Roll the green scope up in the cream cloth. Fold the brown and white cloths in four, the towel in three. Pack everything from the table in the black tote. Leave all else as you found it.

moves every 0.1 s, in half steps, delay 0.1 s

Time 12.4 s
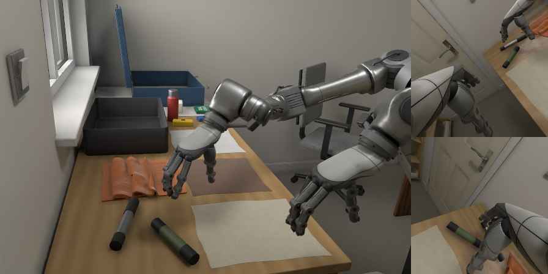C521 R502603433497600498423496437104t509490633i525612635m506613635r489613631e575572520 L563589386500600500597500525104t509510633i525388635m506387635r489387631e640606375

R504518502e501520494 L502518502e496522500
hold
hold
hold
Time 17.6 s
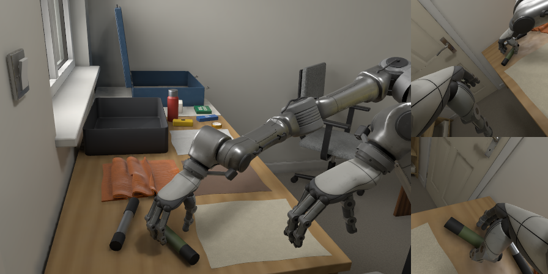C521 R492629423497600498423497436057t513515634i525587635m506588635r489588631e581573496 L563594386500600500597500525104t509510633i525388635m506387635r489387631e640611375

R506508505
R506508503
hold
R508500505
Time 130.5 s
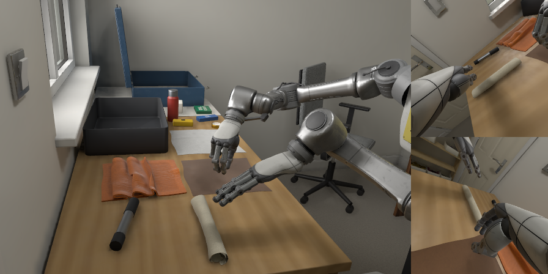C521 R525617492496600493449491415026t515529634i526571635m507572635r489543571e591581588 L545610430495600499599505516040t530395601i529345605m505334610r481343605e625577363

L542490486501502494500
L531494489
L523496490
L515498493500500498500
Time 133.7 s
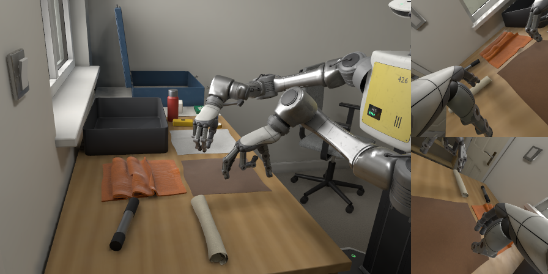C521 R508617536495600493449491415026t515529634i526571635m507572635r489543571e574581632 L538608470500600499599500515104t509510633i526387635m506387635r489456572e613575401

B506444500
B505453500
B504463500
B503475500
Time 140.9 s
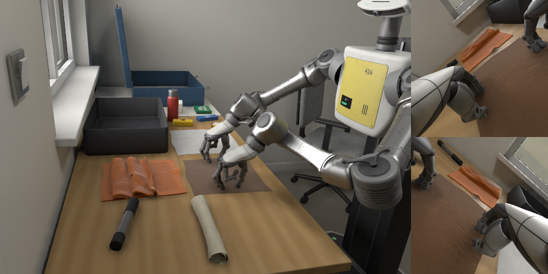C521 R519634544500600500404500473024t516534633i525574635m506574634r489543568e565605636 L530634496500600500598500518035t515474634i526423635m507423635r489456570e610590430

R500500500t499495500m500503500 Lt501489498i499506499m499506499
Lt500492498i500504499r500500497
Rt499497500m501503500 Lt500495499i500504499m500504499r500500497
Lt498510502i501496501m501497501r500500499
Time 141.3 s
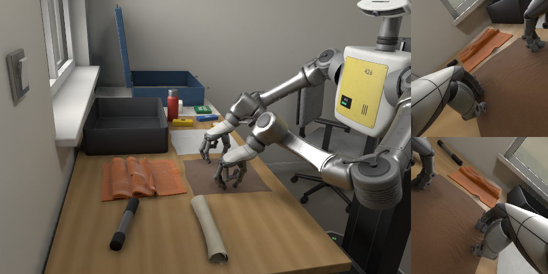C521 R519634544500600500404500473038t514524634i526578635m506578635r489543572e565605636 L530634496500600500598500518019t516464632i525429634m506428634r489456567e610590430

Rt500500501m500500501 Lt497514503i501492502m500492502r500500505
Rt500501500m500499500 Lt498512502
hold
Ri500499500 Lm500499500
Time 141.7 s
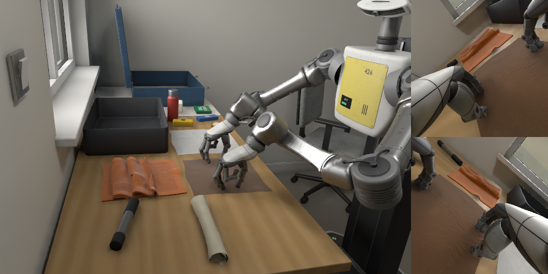C521 R519634544500600500404500473040t514523634i526579636m507578635r489543572e565605636 L530634496500600500598500518036t514475634i526423636m507423635r489457570e610590430

Rt500498500i500502500m500502500
R502502500t499496500i500504500m500504500 L500502500t499504500i500496500m500496500
R502504500
R502506500t499496500i500504500 L502504500
Ri500504500 Lt500501500i500497500
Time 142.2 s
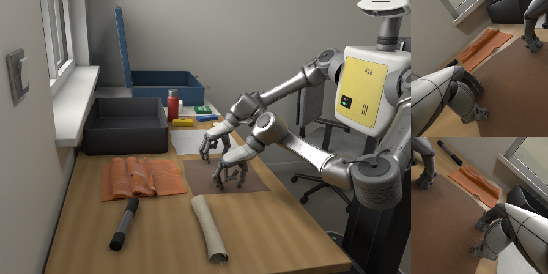C521 R519634544500600500404500473042t514522634i526580635m507581635r489543572e565605636 L530634496500600500598500518043t514479634i526420636m506419635r489456571e610590430

Rt499495500i500504500
Rm499502501 Lm501499500
Rt499494500
Rt499494501i500504501 Li500498500
R502506502 Lm500499500
Ri501504501m500503502 Li499497500
Lt500501500m500499501
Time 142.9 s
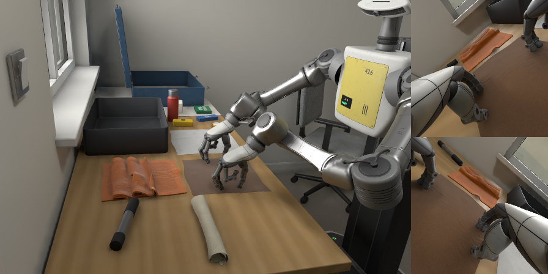C521 R519634544500600499404500473044t514521634i525581635m506581635r489543572e565605636 L530634496500600500598500518045t514480634i525418635m507418635r489456571e610591430

hold
Rt499494500m501504501
R502506502 L502504500
Li501500501m499498501
Rt500501500i500499500m500500501 Lt500499500i501501500m499501500
Rt500507500i499497500m500498500r500500499 Li501500500m499500500
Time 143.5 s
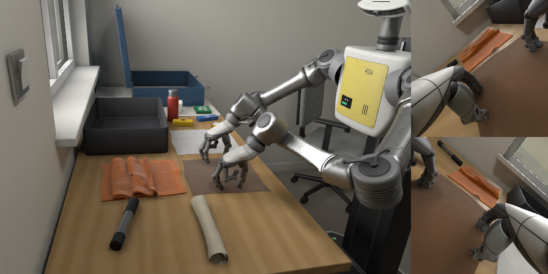C521 R519634544500600499404500473050t513516634i526583636m507581635r489543572e565605636 L530634496499600500598501518046t514480634i525417635m507419635r489456571e610591430

Rt501518497i499491498m499492498r500500497 Lt501490499i500505499m500505499r500500499
Rt502528494i499486497m499487496 Lt501481497i499509499m500509498r500500497
Rt502527493i499485497m499487496r500500497 Lt502472493i499514498m500513496
R502504500t500514497r500500497 L502504500t502476493i499513498m500512497r500500497
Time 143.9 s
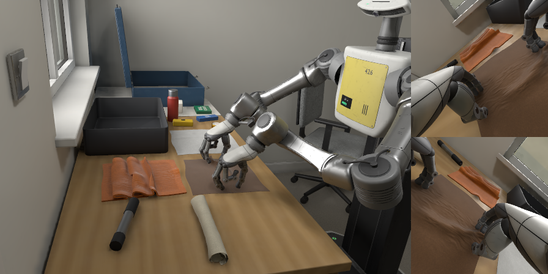C521 R519635544500600500404500473024t516533632i525575634m506573633r489543569e565605636 L530634496500600500598500518033t515471633i525421635m507424634r489456570e610591430

Rt497482505i501508503m501508504r500500503 Lt498513503i501498501m500495502r500500503
R502504500i501513504 Lt496524506i501493502m500491504
R502498500500500500500i501515504 L502498500500500500500t496521505i501491503
Rt498491501i501511502m500504501 Lt499508501i501493502
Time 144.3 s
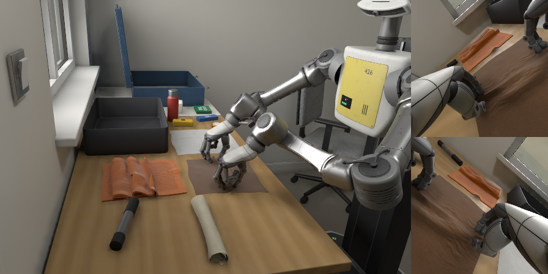C521 R519634544500600499404500473024t516532633i525572635m507573634r489543570e565605636 L530634496499600500598501518025t516468633i525427634m507426634r489457571e610591430

Ri501508501m500503501
Rt500499500m500502500
Rt500501500 Lt500499500i500497500
hold
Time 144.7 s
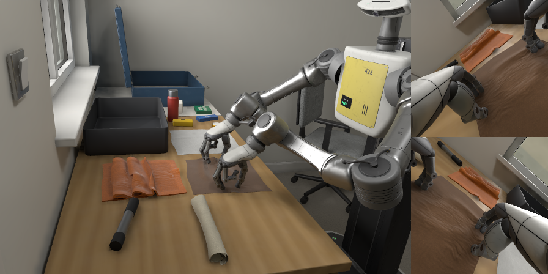C521 R519634544500600499404499473038t514524634i526579636m507577636r489543571e565605636 L530634496499600500598501518036t514476634i526423636m507424635r489456571e610591430

Ri501503500
Rm500499500
Ri500502500 Li500501500
R500502500 L502500500
R500498500t500504499i500497499m500498499r500500499 L502498500i500502500m500501500
R502496500502500498500t501509499i499494499m500496499r500500497 L502496500500500498500
R502494500t501511498i499493499m500495499r500500497 L502494500
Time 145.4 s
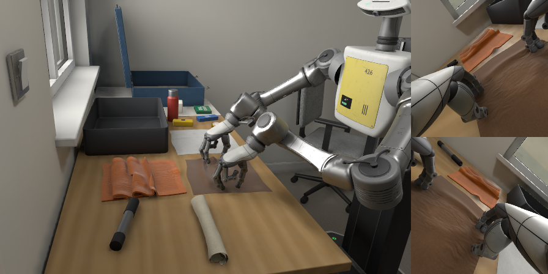C521 R519634544500600499404500473036t514526634i526579636m507577635r489543571e565605636 L530634496499600500598501518035t514475634i526423636m507424635r489456571e610591430

R504490500t500505499i500497500m500498500 L502492500
R506492503500500498500t499497500i500501500m500501500r500500501 L502492500500500498500t500501500i500499500m500498500
R506494503t498488502i501506501m500507501r500500503 L502494498t499504500i500496500m500495500
R506496503t499492502i500502501m500502501 L502496498t500501500i500499500m500499500
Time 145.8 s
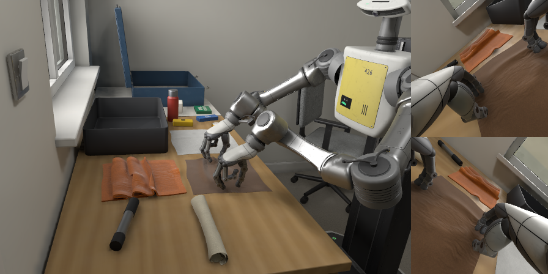C521 R520633544501600500404501473024t516533633i525574635m507573634r489543569e564605635 L530633496501600501598499518035t514475634i526424636m507424635r489456571e610590429

R508498503t499493501i500504501m500504501 L502496496t500503500i500497500m500497500
R510498503t500499500i500500499m500499500 L502496496t500501500i500499500m500499500
R510498503t499496500i500503500m500503500 L502498496t499504500i500496500m500496500
R508498503t499494500i500506500m500506500 L502502498t499506500i500494500m500493500
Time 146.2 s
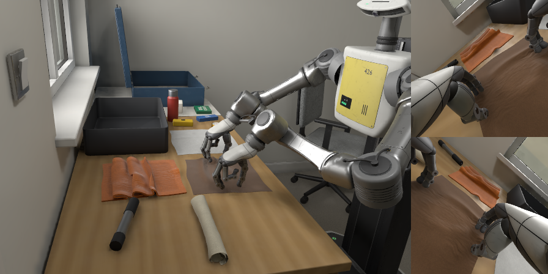C521 R521633545502600500404502473038t514524634i525578636m507578635r489543571e564605636 L530632495501600501598499518042t514478634i526420636m507420635r489456571e610589429

R506502503t499491500i500509500m500510500 Lt499508500i500492500m500492500
R504504500t499492500i500508500m500508500 L502504500
R502506500 L502504500
R502506500 L502504500
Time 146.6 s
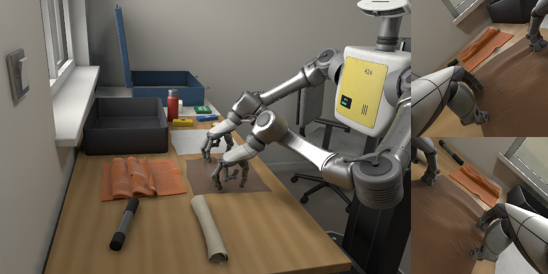C521 R522633545502600500404502473056t513515634i526587635m507587635r489543571e565605636 L531633495501600501598499518057t513486634i526412636m507412635r489456571e610590429

hold
hold
L502500500
R502502500 L502502500
R502504500
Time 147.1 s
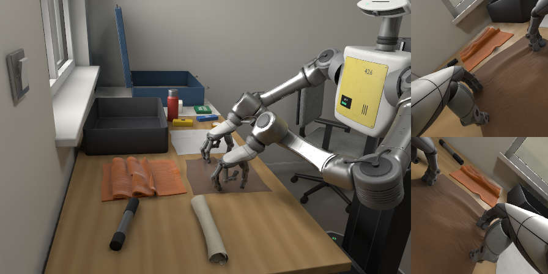C521 R522634545501600500404501473059t512513634i525588636m507588635r489543571e565606636 L531634495501600501598499518059t512487634i526412636m507412635r489456571e611590429

Rm500501500 L502504502
hold
R500506500 L502504500
hold
L502506500m501499500
Li500499499
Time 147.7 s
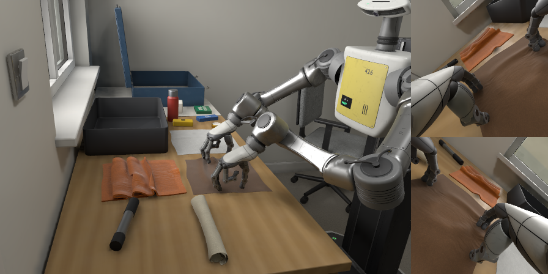C521 R522634545501600500404501473059t512513634i525588635m507588635r489543571e565606636 L531634495500600500598500518059t512487634i526412636m507412635r489456571e611590429

hold
Ri501501500m499501501 L502504500
R502506502 Lm500499501
hold
Rm500502501 Li500500501
hold
Ri500501500
Lm500499501
Rt500501500i500499500m500500501 Lt500499500i500501500m500500501
Rt500503500m500499501 Lt500498500m500501500
Rt501511499i500494500m500495500r500500498 Lt500491500i500504500m500504500r500500498
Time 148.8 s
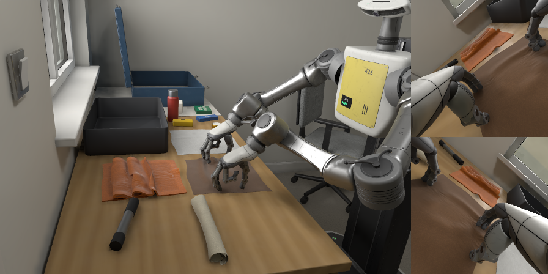C521 R522634545500600500404500473059t512513634i526588635m507588635r489543571e566606636 L531634495500600500598500518059t512487634i526411636m507411635r489456571e611590429

R502506500t501520497i499490499m500491499r500500497 Lt500499500i500502500m500502500r500501500
Rt501521496i499488499m500489498r500500497 Lt500495500i500504500m500504500r500500499
Rt500512498i499490499m500491499r500500497 Lt500489498i499508499m500507499r500500497
Rt497486502i501505501m500505501r500500503 Lt501485497i499510499m500508498
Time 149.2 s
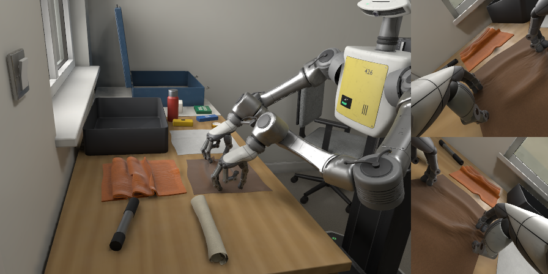C521 R521634545501600500404501473029t516534631i525579634m507578633r489543568e565606636 L530634495500600501598500518051t513481634i526413635m507415635r489457570e611590429

Ri501509501m500508502 Lt500490498m500506499r500500497
Ri501510501 Lt498509502i501498501m500497502r500500503
Rt499494500i501509501m500504501 Lt498514502i501494501m500494502r500500504
R500500500500500500500 L500500500500500500500t498511501i501493501
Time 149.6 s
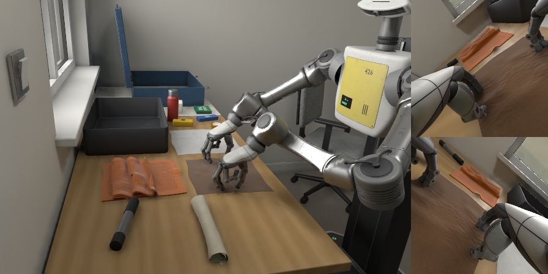C521 R522634545501600500404501473049t513518634i525583635m507583635r489543571e566606636 L531634495500600501598500518040t514476634i525420635m507420635r489457569e611591429

Rt500499500i501506501m500503501 Li501494501m500495501
R500500500m500502501
Ri500502500 Li500497500
Ri500501500 Lm499498500
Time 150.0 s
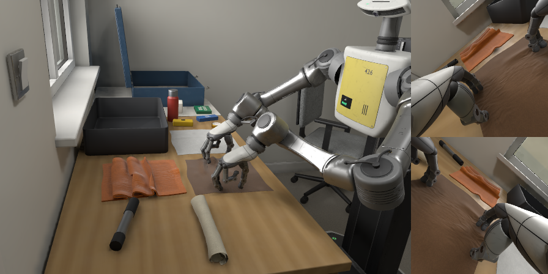C521 R522634545500600500404500473054t513517634i526589636m507585635r489543571e566606636 L530634495500600501598500518052t513483634i526414636m507415635r489457571e611591429

Ri500499500
Rt500499500i500498499m500502500 Lm499499500
R502502500i500497499 Lt500498500i500501500m500501500
R502504500i500498500 L502502500t500493500i500503500m500503500r500500498
Rm500502501 Lt500500501i500502500m500501500r500500501
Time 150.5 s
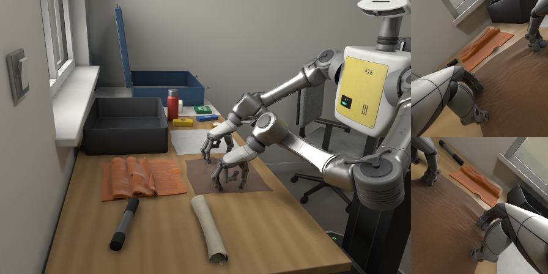C521 R522634545501600500404500473054t513516634i526587635m507585635r489543571e566606636 L530634495500600501598500518052t513483634i526414635m506415635r489457571e611591429

R502506500 L502504500t500502500i500502500r500500501
Rm500502501 Lr500500501
hold
Li500502500m501499501
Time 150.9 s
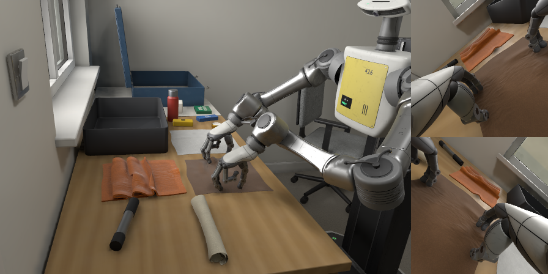C521 R522634545500600500404500473054t513516634i526586635m507585635r489543571e566606636 L530634495500600501598500518050t513482634i525415635m506416635r489457572e611591429

Rt500501500i500499500m500501501 Lt500499500
Rt500503500m500499500 Lt500498500i500501500m500500501
R504506502t501511499i499494499m500495499r500500498 L504504500t501490499i500505500m500504500r500500498
Rt502523496i499488499m500489498r500500497 L506504501t502479496i499510499m499509498r500500497
R506506503t503535491i498482497m499483496r500500497 L506504501t503470492i499516497m499515496r500500497
Rt503532489i499481496m499483495r500500497 L506504501t502473492i499517497m499515496r500500497
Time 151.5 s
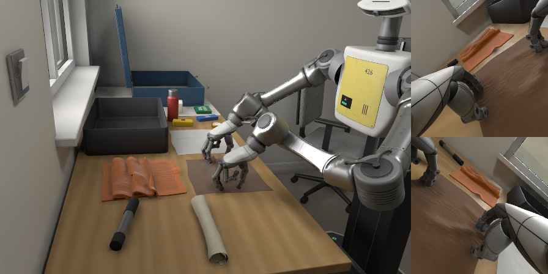C521 R522634545500600500404500473038t515526633i525581635m507580634r489543569e566606636 L531634495500600501598500518035t515472633i525420635m507421635r489457570e611591429

R506506503t497485504i501504502m500504503r500500503 L506502501t497514504i501497501m501496502r500500503
R506502503i502512504 L506502501m501492504
Rt496478507i502512504m501507504 L506502501t497518505i501491503m501495503r500500503
R504508500t499493501i502510502m501504501 L504504500t499507501i501494502m500498501
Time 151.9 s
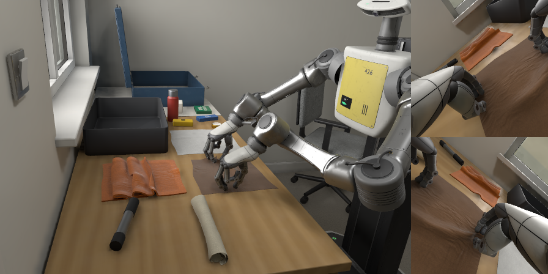C521 R523634545500600500404500473025t516532633i525571634m506574634r489543571e566607637 L532634495500600501598500518024t516467633i525427634m507426634r489457571e612591429

R504510500t500499500i501506501m501501501 Lt499505501m500499501
R506508501i501505501 L504506500t500501500i500500501m500501500
Rt500501501i501503501 Lt500499500m500500501
R504508500t500503500i500497500m500496500 L504504502t500498500i500503500m500503500
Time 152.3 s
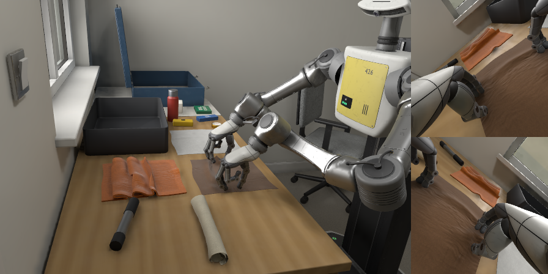C521 R523634545500600500404500473034t515526634i526576636m507576635r489543571e566607637 L532634495500600501598500518031t515473634i526425636m507426635r489457571e612591429

R506508503t501509498i499494499m499495499r500500499 L506504503t501491499i500505499m500504499r500500499
R506508503t502524493i498486497m499488496r500500497 Lt502477493i499512496m499511496r500500497
R508506503t504535486i498481494m499483493 L506504501t500501500i500502500m500501500r500500501
Rt503532485i498482494m499483493r500500497 L506502501t499505502i500501501m500501501r500500501
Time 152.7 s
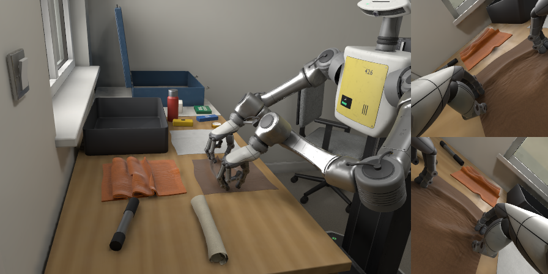C521 R524634546500600500404500473017t517537632i525570635m507570634r489543570e567607637 L533634495500600501598500518014t517462632i525431634m507431634r489457570e612591429

R506502501t501520491i498487496r500500497 L508500501t499500501i500500501m500501501r500500501
R506504501t501519491i498487496m500491497r500500497 Lt501481494i499507498m500508497r500500497
R506504503t501519491i498486495m500490497r500500497 Lt504466485i498516494m499516493
R506506503t501519491i499485495m500489496r500501497 L504502502t503469484i498517494m499516493r500500497
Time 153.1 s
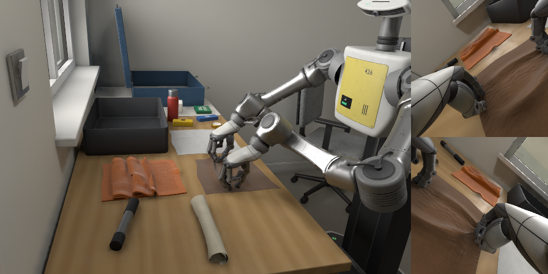C521 R525635546500600500404500473000t519550629i524564634m506561632r489544566e567607637 L534634496500600501598500518006t517457632i525435634m506435633r489457570e612592428

R506506503t501518492m499490496r500501497 L506500503t497517506i501493502m501493504r500500499
R508508503t501517492m499490496r500501497 Lt497516507i500497502m501491506r500500503
Rt501518492i497485495m499489496r500501498 L506502501t497514507i500500502m501493506
R506506503t501519491i497484495m499489495 Lt499503502m500501502
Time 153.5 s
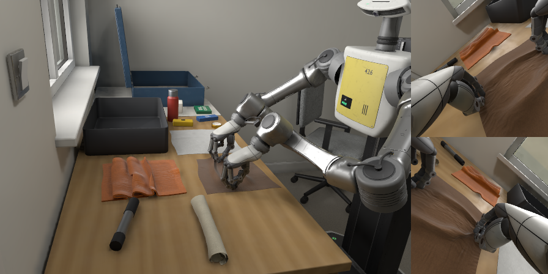C521 R525634546500600499404500473000t519550630i526563634m506560633r489545562e567607637 L534634496500600501598500518003t517457632i525437634m506438634r489457569e612592428

R506506503t502521490i497484494m499488494r500502499 L504504500t500500501i500503501m500502501
R506508503t503528485i496480492m500485492 L506506501t501496500i500505500m500505500
R506508501t503529483i495480491m500485491 Li500506500m500505500
R506508501t503529483i495479491m498484491 L506506501t501495500i500506500m500505500
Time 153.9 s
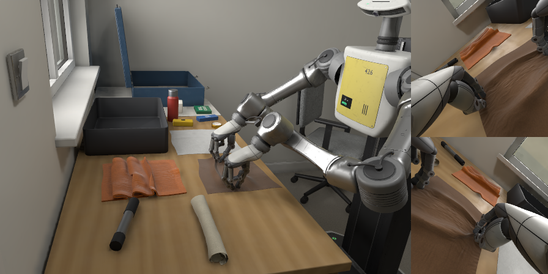C521 R526634546500600499404500473000t519550630i526562635m507559633r489547560e567608638 L535634496500600501598500518001t517458634i526440636m507441635r489457571e613592428

R504506502t503530483 Lt501495500i500506500m500505500
Rt503530483 Li500506499m500505500
Rt503529483m499484491 Lt501494499m500503499
R502506500t503529483 Lt502478491i496512495m499509494r500500498
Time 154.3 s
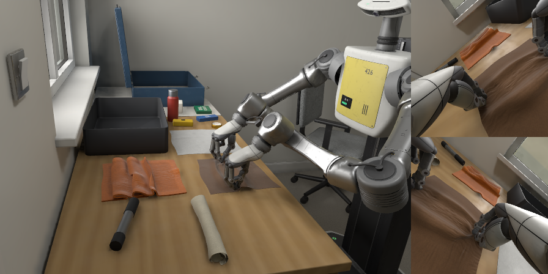C521 R526634546500600499404500473000t519551630i529558634m505558633r489547560e567608638 L535634496500600501598500518000t518455635i526445636m507447636r489457571e613592428

Rt503529483m499483491 L502504500t505464482i493519492m498516490r500500497
Rt503529483 Lt506457475i492523489m498518488r500500497
Rt503529483 Lt506460476r500500497
Rt503529483i492482492 Lt505462477m499508495r500500497
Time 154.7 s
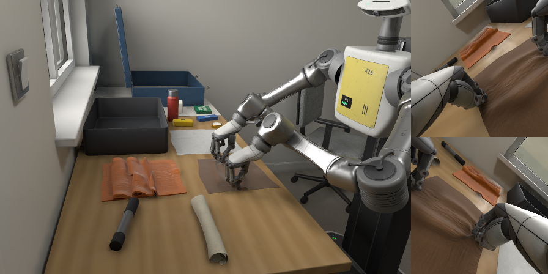C521 R526634546500600499404500473000t519551630i529558634m507558634r489547560e567608638 L535634496500600501598499518000t519449634i527446636m505458629r489457568e613592428

Rt503529483 Lt505462476m500502499r500500497
R502508502t503529483i496480491 Lt505462477i491524488r500499497
Rt504530482i501477490 Lt505462477r500499497
Rt504531482 Lt505463477r500499497
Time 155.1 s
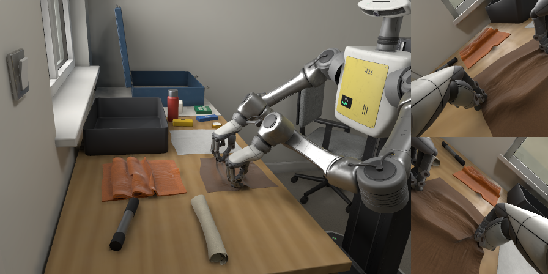C521 R526634546500600499404500473000t519551631i520561635m506555633r489547560e567608637 L535634496500600501598500518000t519448633i527445636m505464625r489456564e613592428

Rt504531482m499485491 Lt505464477m499502499r500499498
Rt504531482 Lt505464477r500499498
R500500500500500500500t504531481i492481491 Lt505464477r500499499
Rt504531481 Lt505464478r500499499
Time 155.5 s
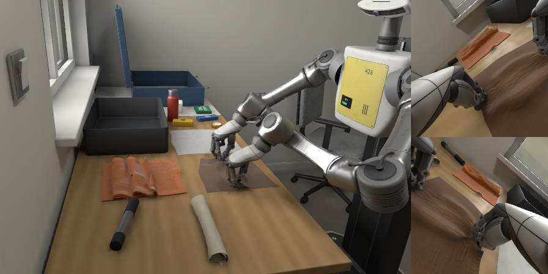C521 R526634546500600499404500473000t519551631i529558635m506555633r489547560e567608638 L535634496500600501598500518000t519446633i528444636m505464626r489455561e613592428

R500500500t504531481 Lt505464478
Rt504531481i495479490 Lt505464478
Rt504531482 Lt505464478
Rt504531482 Lt505464478
R500500500t504531481 Lt505464477
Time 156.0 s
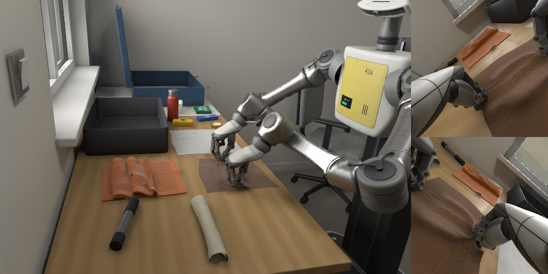C521 R526634546500600499404500473000t519552631i524560636m506555633r489547560e567608637 L535634496500600501598500518000t519446633i528444636m504464626r489454560e613592428

Rt504531481i497477489m499484491 Lt505464477
Rt504531481 Lt505464477
R502502502t503529483i497478489m499485491 Lt504468481i491522489m501500500r500499499
R504506502t501517492i498485494m500492496r500498503 L502502502t504466479i490524488m500501499
R504508502t499498500i500495498m501502500r500499505 L502500502500500502500t504468481i491522490m500501500r499500500
R504508502502500502500t497486503i501503499m501508502r500497508 L502496504t501483491i493515494m501493504r500502504
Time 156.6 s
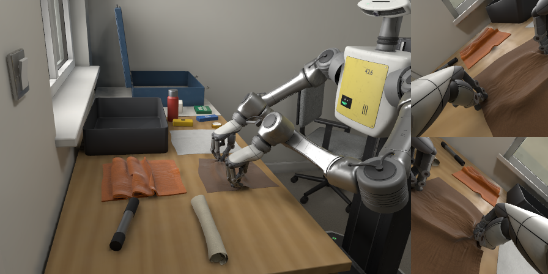C521 R526634546500600499404500473000t519552631i525561636m506555633r489546562e567608638 L535634496500600501598500518000t519445633i529444636m505463626r489453559e613592428

R502506500i500500499m501507502r500498508 L502492504498500502500t499499499i495507497m502486507r500503508
R502502500t497484504i500503500m501510502 L502490504498500502500t498512502i497498499m502483507r500502510
R504498500t499492501m500507501 L504490504t499507502i498503499m502487507r500502507
R506494501t498489501i501508500m500509501 L504490502t498509502i499500499m502486506r500501504
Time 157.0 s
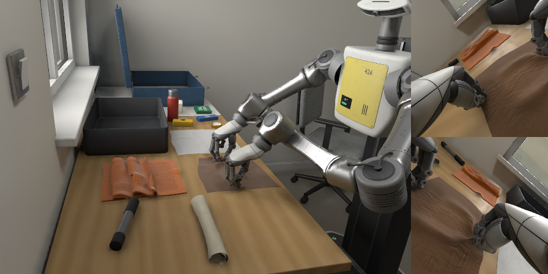C521 R526634546499600500404499473009t517539634i525563635m507564635r489543571e568608638 L535633497499600500598501518000t519449633i527441636m506454630r489456569e612592428

R504492500500500502500t499493501i500503500m500505501 L504490502i499501499m501489504
R504490500t499495500i500504500m500504500 L504490502t498511501i500497499m501486504
R504490502t500499499m500500499 L506490505t499508501i499501499m500491504
R504490502t500498499i500506500m500503499 L506490505t499508501i500498500m500492503
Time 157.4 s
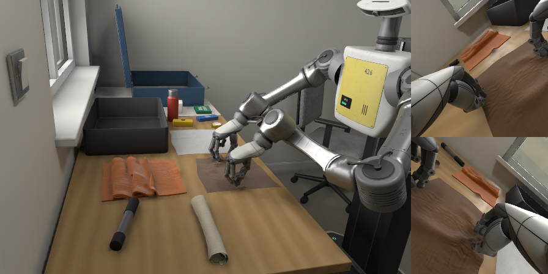C521 R527633546498600500404498473024t515530635i526568635m507571636r489543571e567608637 L536631497499600500598501518000t517456634i526440636m507442634r489457571e612591428

R504490502t500499500i500503500m500501500 L505492507
R504490500t499497500i500505500m500504500 L506492505t499505500i500495500m500495500
R504490500i500503500 L506492505t500502500i500498500m500498500
R504490500t499495500i500506500m500506500 L508494505t499504500i500496500m500496500
